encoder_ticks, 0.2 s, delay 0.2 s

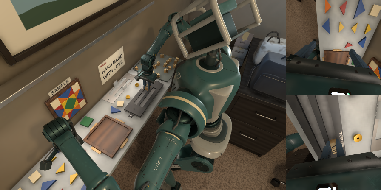R joints 103 32 -118 121 -91 67 -4, 357 -105 35, 0 -1 -100, 100 0 0, 17. L joints 92 95 -80 109 -86 101 -84, 335 484 164, 1 0 -100, 99 -16 1, 110. Torso joints 334. Base. Camera -19 585 802, 35 -59 -73, -87 -50 -1
3221,2410,710,3420,1015,2812,2007,17,3099,3126,1132,3290,1064,3195,1087,110,334,0,0,2048

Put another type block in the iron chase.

3221,2410,710,3420,1014,2812,2007,28,3099,3126,1132,3290,1064,3195,1087,110,334,0,0,2048
